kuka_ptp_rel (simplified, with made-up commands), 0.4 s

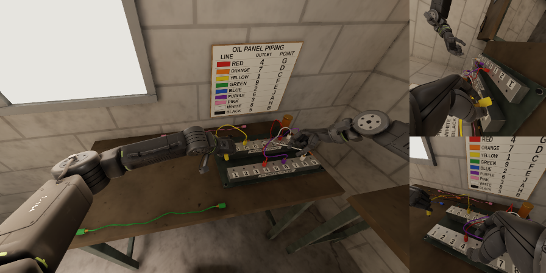R joints 74 78 -76 96 115 -57 11, 501 -323 179, -24 53 -81, 97 20 -16, 17, tips 13 18 104, 13 60 106, 5 36 62, -8 34 55, -18 32 50. L joints 69 23 -79 102 50 -49 -6, 524 -84 127, 45 -7 -89, -13 98 -14, 5, tips 13 -27 105, 13 -52 105, 6 -37 56, -8 -35 50, -18 -34 45. Torso joints 745. Base. Head 0 42. Camera 138 -2 571, 74 0 -67, 0 -100 0

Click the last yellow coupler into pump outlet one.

R: PTP_REL {A1 0.03, A2 -0.04, A3 -0.01, A4 0.04, A5 -0.09, A6 0.00, A7 0.12}
R: GRIP(17.3)
L: PTP_REL {A1 -3.32, A2 -7.00, A3 -5.15, A4 2.66, A5 -24.53, A6 -10.80, A7 8.69}
L: GRIP(0.0)
